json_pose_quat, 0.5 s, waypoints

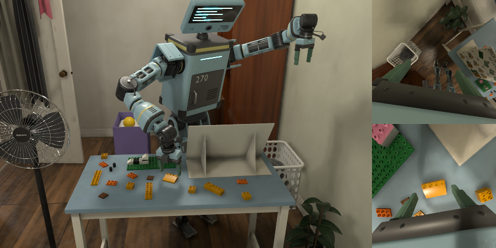R 363 -494 49, -6 11 -99, 89 45 0, 84. L 530 281 513, 0 0 -100, 0 -100 0, 110. Base. Camera 1421 -1270 828, -71 59 -38, 64 77 0
{"right": {"position": [0.363, -0.494, 0.049], "rotation": [0.055, -0.525, -0.849, -0.034], "gripper": 0.084}, "left": {"position": [0.530, 0.281, 0.513], "rotation": [0.001, 1.000, -0.001, 0.000], "gripper": 0.110}, "base": [0.000, 0.000, 0.000]}

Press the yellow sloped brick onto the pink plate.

{"right": {"position": [0.364, -0.495, 0.028], "rotation": [0.054, -0.524, -0.850, -0.034]}, "left": {"position": [0.530, 0.281, 0.512]}}
